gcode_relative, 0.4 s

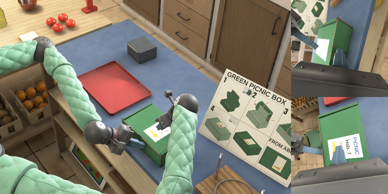R 718 -399 109, -5 51 -86, 99 -11 -12, 0. L 625 -383 62, 69 -47 -55, -58 11 -81, 0. Base. Camera -131 -1064 1260, 55 49 -68, 67 -74 2

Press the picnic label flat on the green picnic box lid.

T1 G91 G1 X31.8 Y-22.9 Z-15.3
T2 G91 G1 X0.3 Y-0.1 Z-0.2
